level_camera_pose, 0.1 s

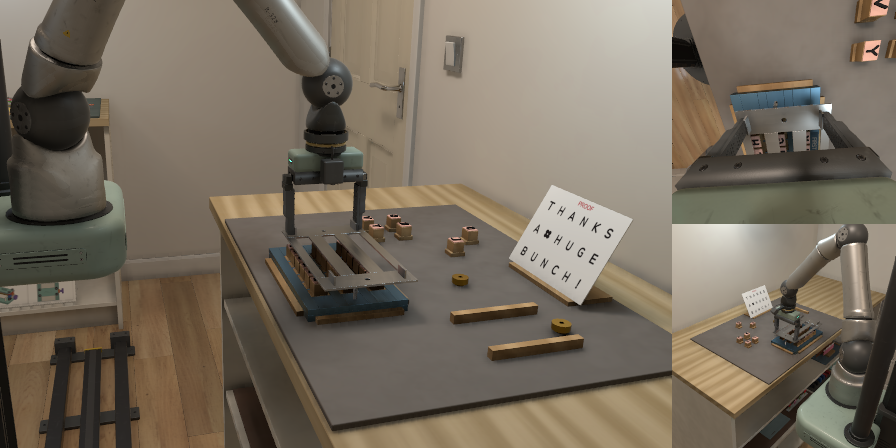R -8 337 1034, 1 100 0, 95 -1 30, 103. Base. Camera 411, 1 31 95, 100 -3 0
R498584509501600500595499530103 B500500500

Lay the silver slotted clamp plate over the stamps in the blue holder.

R494584511500600500595500530092
